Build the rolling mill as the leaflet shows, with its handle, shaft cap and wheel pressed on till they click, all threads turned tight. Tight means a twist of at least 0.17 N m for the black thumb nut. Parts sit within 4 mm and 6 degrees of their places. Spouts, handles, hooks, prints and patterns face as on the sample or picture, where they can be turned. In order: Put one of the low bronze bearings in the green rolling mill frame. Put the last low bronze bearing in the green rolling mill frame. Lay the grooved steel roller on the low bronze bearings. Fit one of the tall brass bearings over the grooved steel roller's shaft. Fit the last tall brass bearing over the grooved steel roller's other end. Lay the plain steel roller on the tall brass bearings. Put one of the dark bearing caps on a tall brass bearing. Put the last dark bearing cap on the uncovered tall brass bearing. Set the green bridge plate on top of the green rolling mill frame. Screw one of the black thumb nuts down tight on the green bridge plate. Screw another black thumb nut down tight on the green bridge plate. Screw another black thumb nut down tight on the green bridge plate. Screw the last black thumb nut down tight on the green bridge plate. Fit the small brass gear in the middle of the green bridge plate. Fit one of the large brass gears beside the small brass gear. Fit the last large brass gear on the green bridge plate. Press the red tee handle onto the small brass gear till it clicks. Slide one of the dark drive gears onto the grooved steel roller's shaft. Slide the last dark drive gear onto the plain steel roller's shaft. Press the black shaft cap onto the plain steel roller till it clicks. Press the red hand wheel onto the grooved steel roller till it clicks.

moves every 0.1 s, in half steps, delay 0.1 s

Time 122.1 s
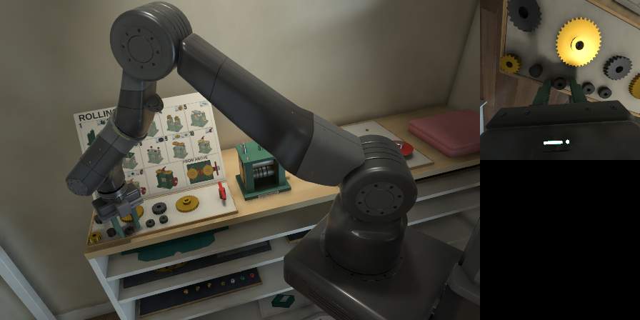C533 R408653404500600500577500564037e463524377

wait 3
R503498500
hold
hold
R504488502
R510476502500496500500
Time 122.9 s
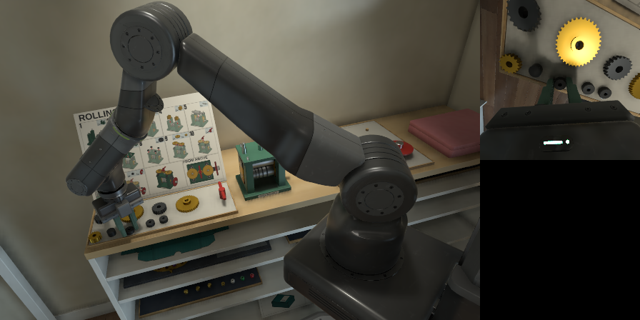C533 R408653404500600500577500564024e463524377

R527462508500482500500
R548454515500468500500
R570452524500452500500
R587456531500440500500
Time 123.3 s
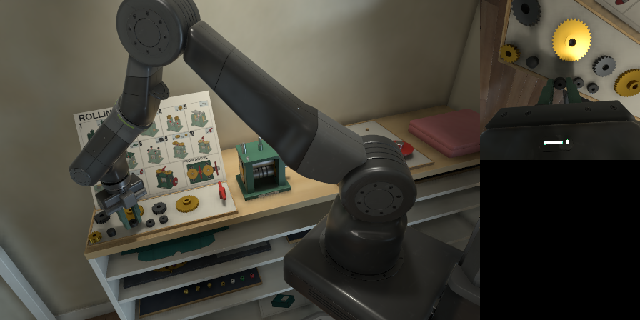C533 R411647405500600500570500571024e468518378

R593460534500434500500
R594462532501432499500
R594462532501432499500
R595462531501432499500
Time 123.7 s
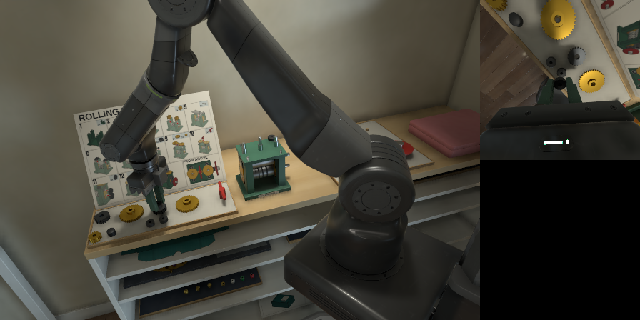C533 R432637413500600500527500596024e480506382

R597462532500432500500
R595462534500432500500
R595460534501432499500
R594460532501430499500
